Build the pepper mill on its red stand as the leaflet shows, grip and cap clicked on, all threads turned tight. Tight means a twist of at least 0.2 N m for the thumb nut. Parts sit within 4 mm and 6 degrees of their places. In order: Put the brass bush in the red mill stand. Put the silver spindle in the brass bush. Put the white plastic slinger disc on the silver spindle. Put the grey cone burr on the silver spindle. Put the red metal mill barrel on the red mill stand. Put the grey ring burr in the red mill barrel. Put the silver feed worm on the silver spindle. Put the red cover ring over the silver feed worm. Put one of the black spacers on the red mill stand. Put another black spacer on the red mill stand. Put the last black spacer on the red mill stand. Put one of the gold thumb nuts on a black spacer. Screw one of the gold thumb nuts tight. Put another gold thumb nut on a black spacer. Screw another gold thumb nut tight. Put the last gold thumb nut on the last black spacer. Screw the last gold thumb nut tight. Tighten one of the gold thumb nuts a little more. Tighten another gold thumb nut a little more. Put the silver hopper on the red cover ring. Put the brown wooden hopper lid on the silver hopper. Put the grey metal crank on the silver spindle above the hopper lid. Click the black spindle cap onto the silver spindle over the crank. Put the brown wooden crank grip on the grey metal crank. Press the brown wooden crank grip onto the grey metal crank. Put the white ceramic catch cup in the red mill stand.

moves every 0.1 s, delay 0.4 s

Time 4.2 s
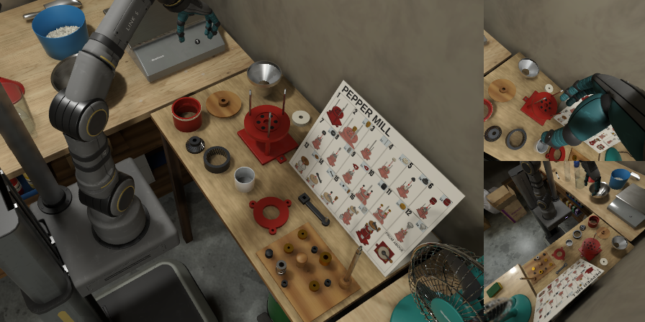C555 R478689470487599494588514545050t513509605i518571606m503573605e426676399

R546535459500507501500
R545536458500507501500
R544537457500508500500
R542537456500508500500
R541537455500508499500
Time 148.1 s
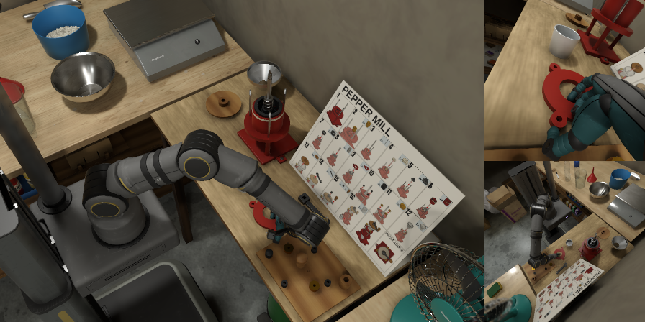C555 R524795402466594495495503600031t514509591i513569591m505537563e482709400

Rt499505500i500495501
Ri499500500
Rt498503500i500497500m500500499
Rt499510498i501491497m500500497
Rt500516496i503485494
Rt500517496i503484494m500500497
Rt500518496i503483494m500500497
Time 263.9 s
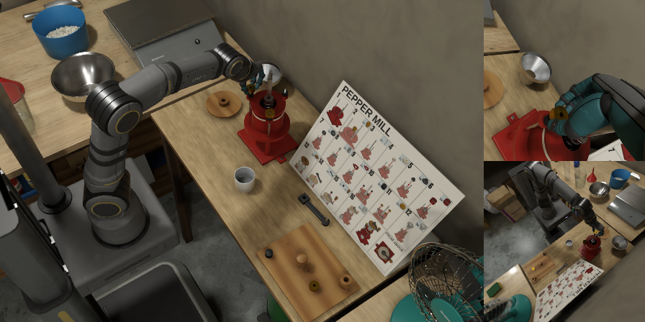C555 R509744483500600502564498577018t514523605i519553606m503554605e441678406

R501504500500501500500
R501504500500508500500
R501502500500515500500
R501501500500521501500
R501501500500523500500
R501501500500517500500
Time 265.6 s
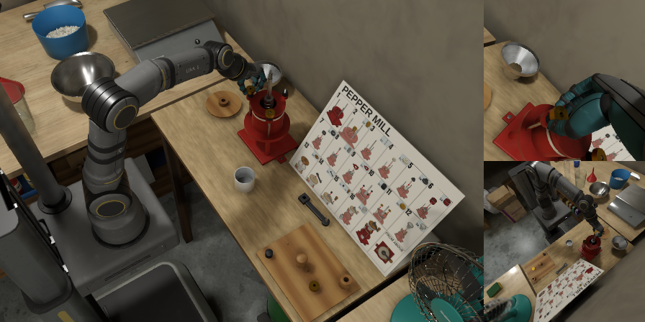C555 R509745483500600501583499556018t513523605i518554606m503554605e440678408

Rt500496500i500506500m500504500
Ri499505500
Rt500499500m500503500
hold
R505499496
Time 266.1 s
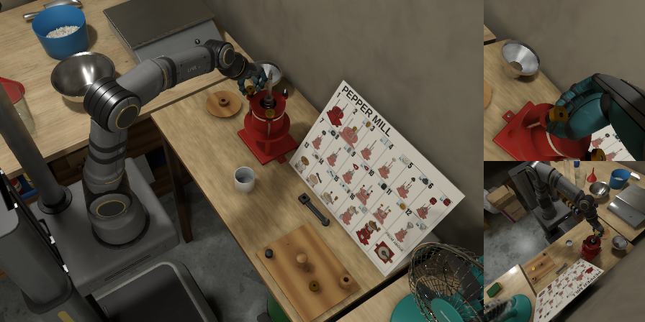C555 R509745483500600500583500556025t513520605i519557606m503557605e440678408

R514498490
R515498495
R507499510
R494500521
R480500523
R475500513
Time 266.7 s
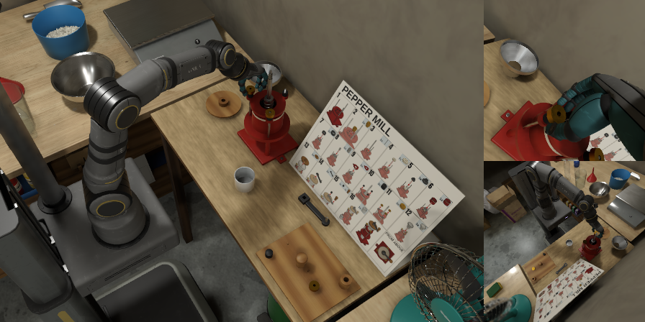C555 R510745482500600500583500556030t513518605i518561606m503561605e441678408

R478500496t506508499
R491499479t502503499
R507499469
R520500474
R526501486m500494499
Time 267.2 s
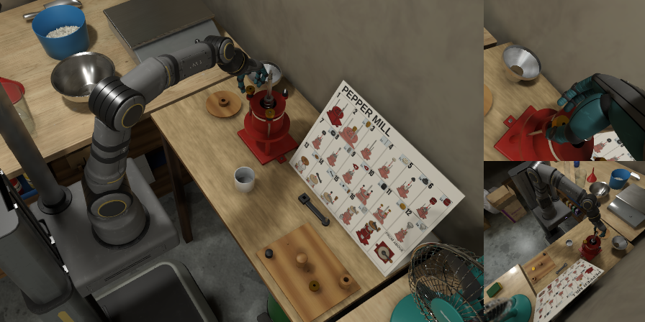C555 R508745487500600500583500556033t511516605i518561606m503561605e442679409

R522501503i499495499
R510500521m500499500
R495500528
R481500525
R475500514
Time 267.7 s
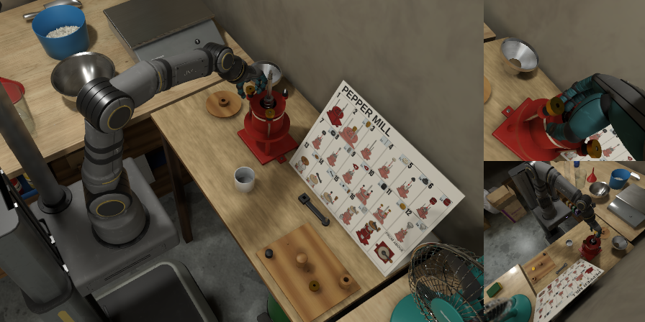C555 R510744479500600500583500556031t513519604i518563606m503561605e438678407

R478500496t506507500
R491499479t502503500
R507499469t500501500
R520500474t499499500
R527501486m500494499
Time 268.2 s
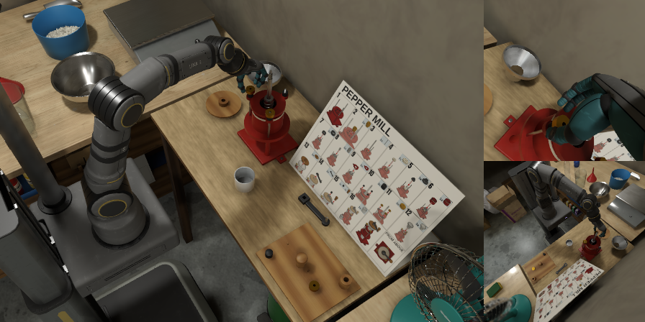C555 R508745487500600500583500556032t512516604i518560605m503560605e441679410

R522501503
R510500521m500499500
R495500528
R481500525
R475499513t505505500
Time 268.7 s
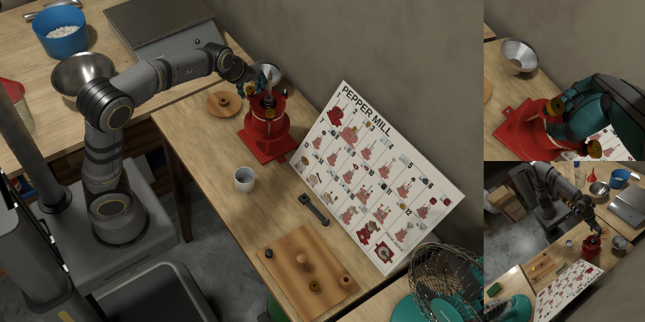C555 R510745479500600500583500556031t513518604i518562605m503561605e438678407

R478500495t506508500
R491499478t502503500
R507500469
R521501474
R527501486
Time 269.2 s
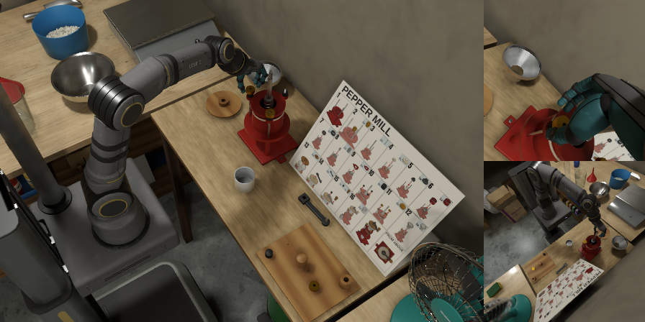C555 R508745487500600500583500556032t511515604i518560605m503560605e441679410

R522500503m500497499
R510500521e521507508
R494500528m500501500
R481500525m500501500
R475499514
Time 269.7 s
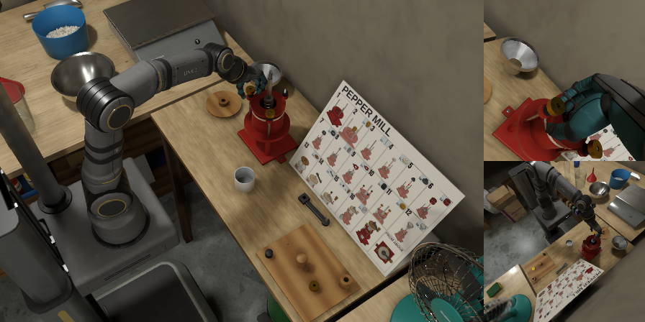C555 R510745479500600500583500556030t513519604i518562605m503561606e438678407

R479500496t506507500
R491500479t502503500
R507500469t500501500
R520500474t499499500
R527500486m500494499
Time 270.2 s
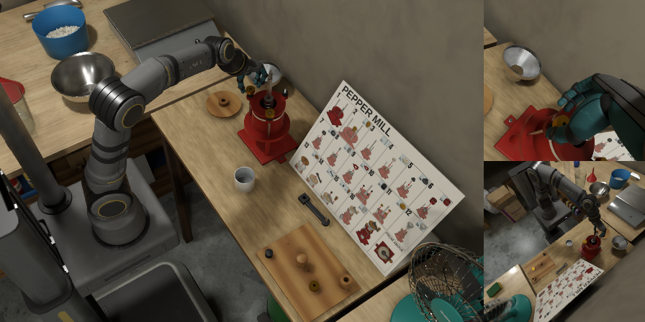C555 R508745487500600500583500556032t511516604i518560605m503561605e442679410

R522500502
R510500521m500499500
R494500528
R480500525
R477500519t505504500
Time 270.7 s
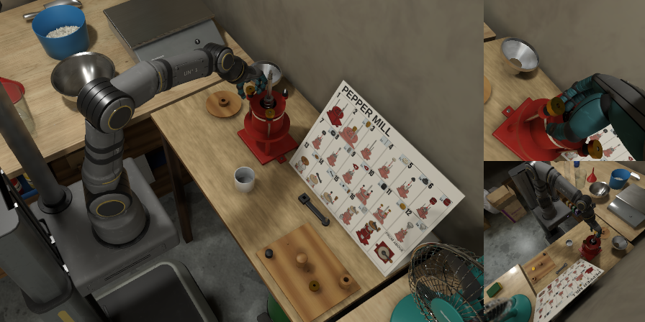C555 R509745480500600500583500556032t513518604i518564606m503562605e438678407

R483500511t506507500
Rt502503500
hold
hold
hold
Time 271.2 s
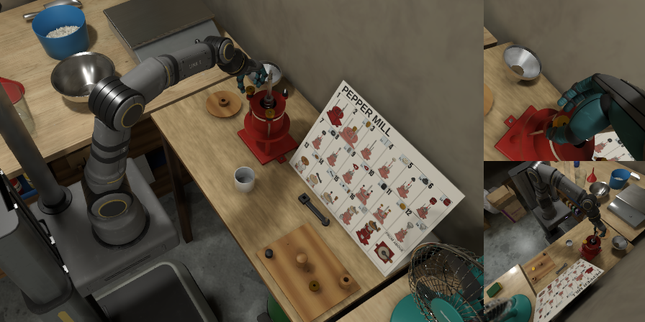C555 R509745487500600500583500556034t510514605i518560605m504560605e442679410

R498500489
R497500479
R505500470
R515500470
R525500479
R526500493m500494499
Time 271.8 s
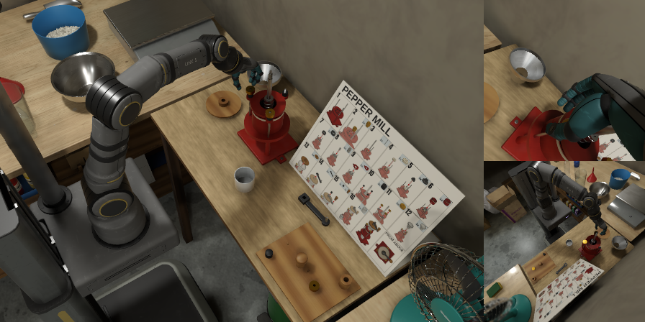C555 R506745488500600500583500556029t513518605i518560605m504560605e440679410

R516500512m500498500
R503500526m499500500
R487500527m500501500
R476500521
R476500505t506506500
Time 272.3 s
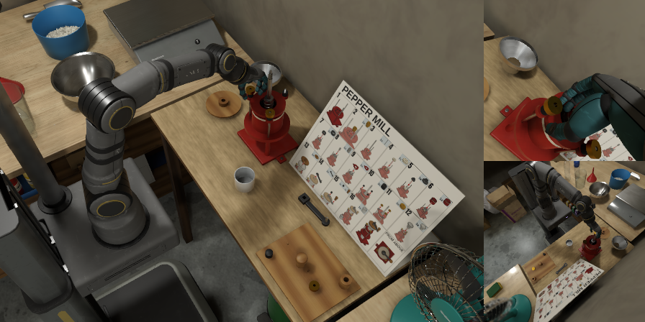C555 R511745479500600500583500556030t513518605i518561605m504561605e439678407

R484500487t504505500
R500500473t501501500
R514500470
R524500480
R526500493m499495499
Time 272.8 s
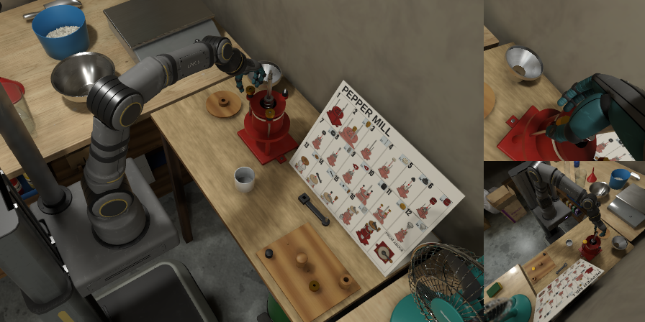C555 R507745487500600500583500556031t512517605i518560605m504561605e441679410

R516500512m500498500
R503500526
R487500527m500501500
R476500521m500501500
R476500505t506506500
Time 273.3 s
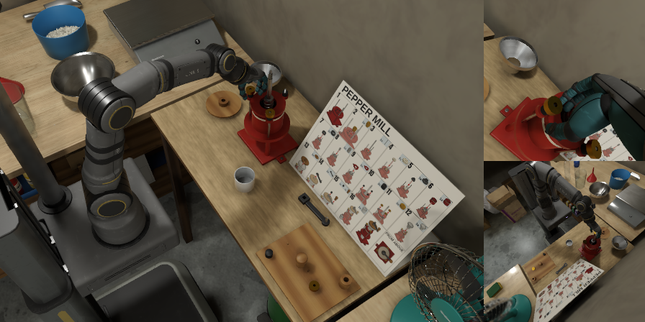C555 R511745479500600500583500556030t513518605i518561605m503561605e439678407

R484500487t504506499
R500500473t501502500
R514500470
R524501480t499499500m500495499
R526501493
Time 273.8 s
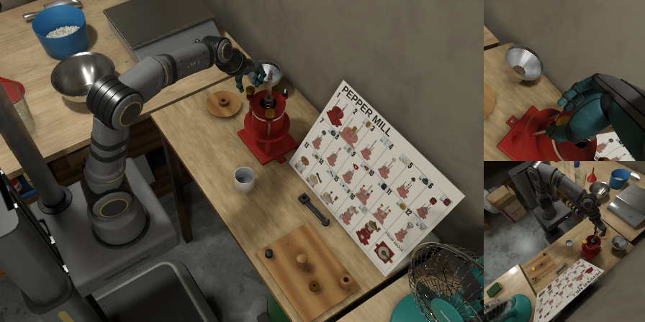C555 R507745487500600500583500556032t512516605i518560605m503561605e440679410

R516500512
R502500526m499500500
R487500527m500501500
R476499521
R476499505t506506500
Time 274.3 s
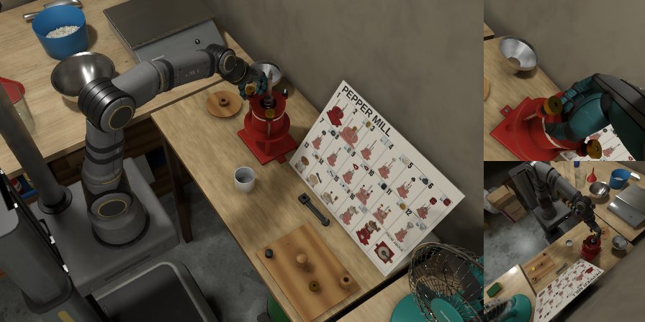C555 R511745479500600500583500556030t513518604i518561605m504561605e439678407

R484500486t504505500
R500500473t501502500
R515500470
R524501480m499495499
R526501493m499494499
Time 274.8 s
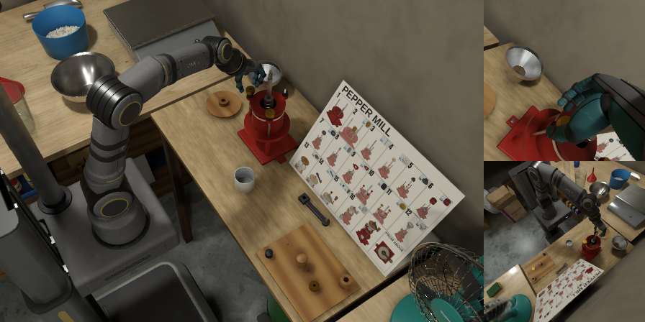C555 R508745487500600500583500556033t511515604i518560605m504561605e440679410

R516500512m500498500
R503500526
R487500527m500501500
R476500521
R476500505t506506500
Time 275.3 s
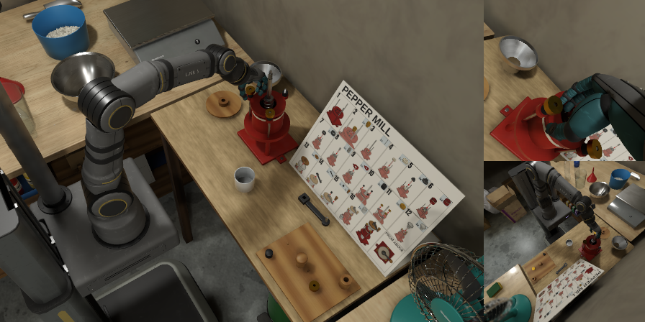C555 R511745479500600500583500556030t513518604i518561605m503561605e439678408

R484500487t504505500
R500499473t501501500
R513499471
R514500486m500495499
R510501503
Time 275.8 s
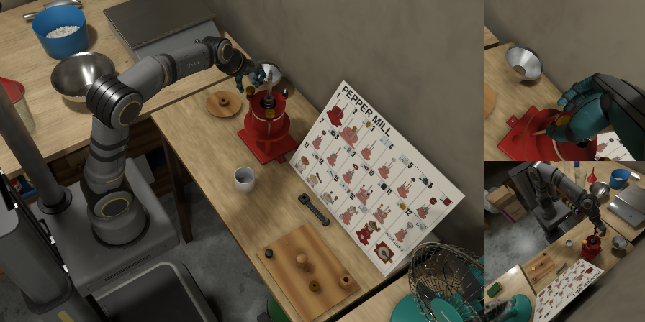C555 R507746487500600500583500556031t512517605i518560605m503561605e440679410

R504500510
R502500509i500496500
Ri500499500m500501500
hold
Ri500501500
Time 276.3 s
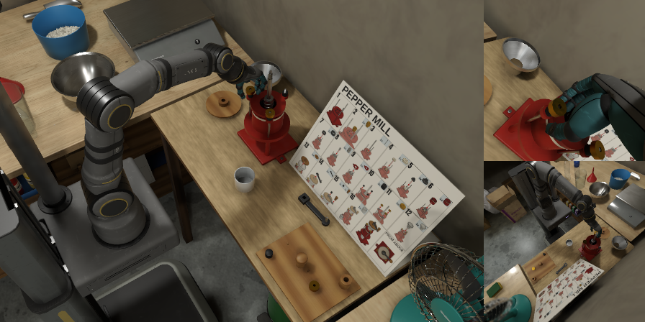C555 R509745481500600500583500556031t513518605i518563605m503561605e438678408

hold
R505499496
R514499490
R516498494
R509499510
R494499521
